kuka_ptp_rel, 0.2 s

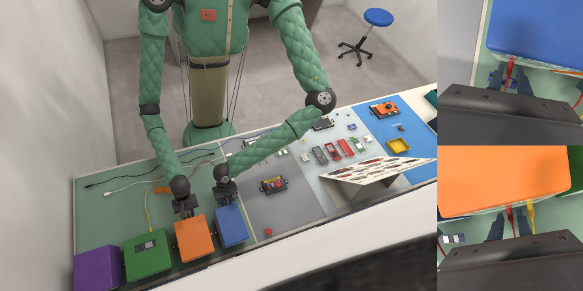R joints 20 17 -18 88 18 -76 9, 858 -243 879, 43 6 -90, 14 -99 0, 27. L joints 70 16 -107 82 -137 65 -86, 830 -56 882, 43 7 -90, 15 -99 0, 27. Torso joints 930. Base. Camera 1081 -189 1949, -47 12 -87, 17 98 5

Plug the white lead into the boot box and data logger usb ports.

R: PTP_REL {A1 -0.31, A2 0.38, A3 0.23, A4 1.92, A5 0.18, A6 -1.49, A7 0.34}
L: PTP_REL {A1 1.08, A2 0.94, A3 0.36, A4 3.05, A5 0.49, A6 1.68, A7 0.81}
